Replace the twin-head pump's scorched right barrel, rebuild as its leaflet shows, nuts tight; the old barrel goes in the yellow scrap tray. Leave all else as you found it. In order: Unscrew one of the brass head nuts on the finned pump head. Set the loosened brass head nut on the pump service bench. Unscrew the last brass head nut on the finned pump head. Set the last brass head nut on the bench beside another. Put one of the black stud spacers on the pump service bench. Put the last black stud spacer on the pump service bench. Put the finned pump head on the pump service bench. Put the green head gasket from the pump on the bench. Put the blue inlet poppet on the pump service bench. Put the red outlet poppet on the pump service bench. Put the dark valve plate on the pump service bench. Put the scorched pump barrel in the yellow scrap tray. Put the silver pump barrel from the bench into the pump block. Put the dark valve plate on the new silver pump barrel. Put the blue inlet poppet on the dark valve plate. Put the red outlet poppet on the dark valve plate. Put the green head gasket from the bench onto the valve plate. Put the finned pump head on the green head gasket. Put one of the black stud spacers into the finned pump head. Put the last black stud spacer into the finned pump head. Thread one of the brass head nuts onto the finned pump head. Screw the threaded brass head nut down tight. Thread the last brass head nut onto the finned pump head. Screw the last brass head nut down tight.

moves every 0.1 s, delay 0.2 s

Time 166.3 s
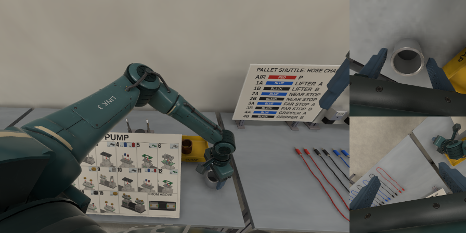C541 R578537289500600499412501548110e616495226 L544645324500600500464500593074e484546331 E529540

L500500500500500500460
L500500500500500500460
L500500500500500500460
L500500500500500500490
L500499500500500500490
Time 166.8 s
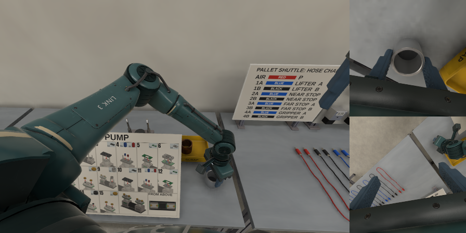C541 R578537289500600499412501548110e617495226 L544645324500600500464500593055e484546331 E529540

L500492500500500500490e502493500
L500481500e499484501
L500465500
L500452500
L500444501
L500442501e489464499
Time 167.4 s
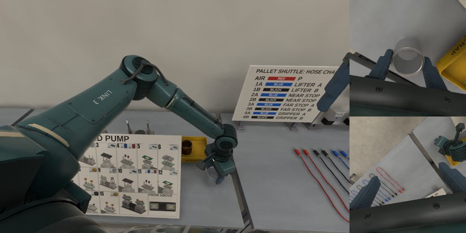C541 R578539289500600499412501548110e617496226 L544636324501600500464500593055e482542332 E529540

L500442500
L501442500500500501500
L502441504500502501500
L502444509500507501500
L504450521500518500500e494482496
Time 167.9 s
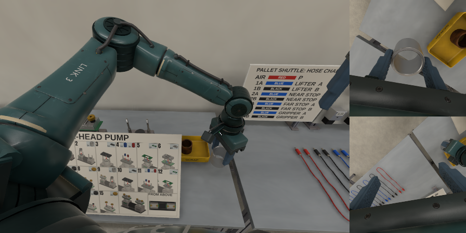C541 R578538289500600499412501548110e617495226 L544604324500600500465500594055e475523331 E529540

L507460532499529500500
L510473544499539500500
L511486548500543500500
L508495540501536500500e511509500
L506499527501526500500
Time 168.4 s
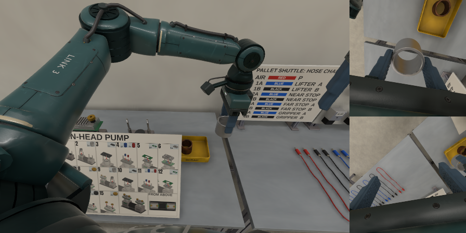C541 R578538289500600499412501548110e617495226 L547583339500600499511501599055e473518330 E529540

L503500513501513500500
L501501505501505500500
hold
hold
hold
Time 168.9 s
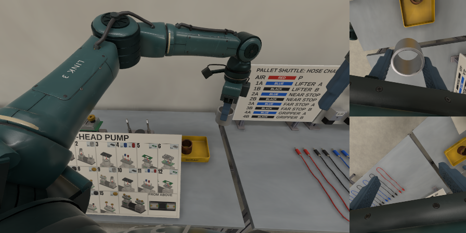C541 R578538289500600499412501548110e617495226 L549583349500600500542500591055e477521330 E529540

hold
B500502503
L500499500 B499507513
B498514527
B497521541
B497528552
B496532559
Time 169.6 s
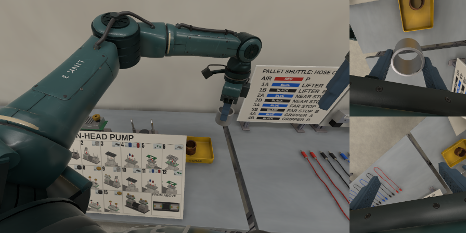C540 R578538289500600499412500548110e615495228 L549583349499600500542500591055e474521331 E529540

B495534564
B495534564
B495532562
B495529555
B496524547
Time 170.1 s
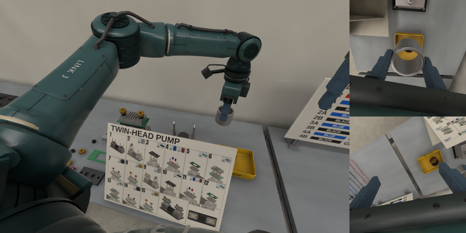C541 R578538289500600499412501548110e617495226 L549583349500600500542500591055e477521330 E529540

B498518535
B499510520
hold
hold
hold
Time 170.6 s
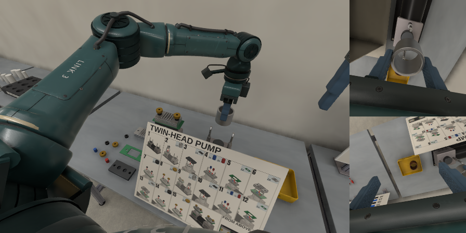C541 R578538289501600499412501548110e617495225 L549583349500600500542500591055e478521330 E529540

hold
hold
L501507500
L503515500500501500500
L503520500
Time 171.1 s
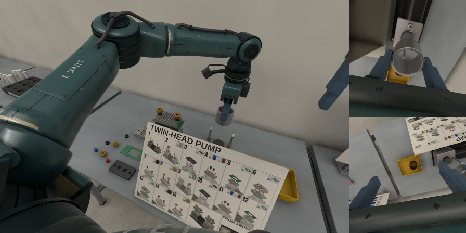C541 R578538289500600499412501548110e617495225 L549583349500600500542500591055e477521330 E529540

L502517500
L500511499
hold
L500500500
hold
